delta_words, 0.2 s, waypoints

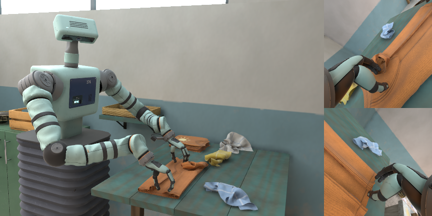R 22 491 1094, 15 99 -7, 90 -17 -40, 36, tips 13 15 104, 18 64 105, 3 63 105. L 99 487 1398, 12 99 -7, -87 14 48, 35, tips 13 -16 104, 18 -63 105, 3 -63 105. Base. Camera 1324, 0 16 99, 100 -3 0

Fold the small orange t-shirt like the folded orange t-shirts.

R left 14 up 9 away 6 tipaway 2 tipleft 5t500500500i500501500m500501500 L left 18 up 5 away 4 tipaway 2 ccw 2 tipleft 4t500500500i499500499m500500500 B500500500
